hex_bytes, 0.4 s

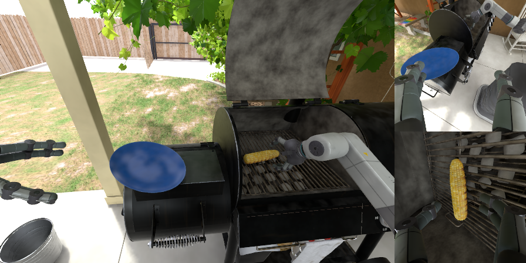R 338 463 543, -18 72 67, 17 70 -70, 72, tips 0 -45 145, 12 44 147, -12 44 147. L -294 252 244, 74 52 43, 49 3 -87, 126, tips 0 75 145, 12 -74 147, -12 -74 147. Camera 1461, 1 54 84, 100 -1 0

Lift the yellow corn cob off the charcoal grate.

8D77767D38BD7B97B36C98008008008008008008008008008027FF804800800800000800800800800800800800800800
